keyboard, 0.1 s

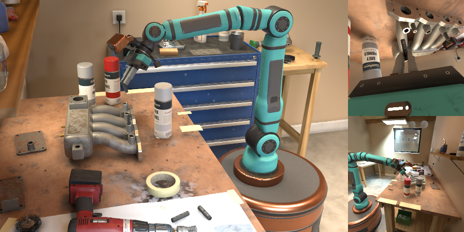R -182 572 1485, -48 73 -49, 64 -9 -76, 11. Base. Camera 1614, 1 44 90, 100 -2 0

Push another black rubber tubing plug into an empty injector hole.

> f7 s5 q1 j1 x10
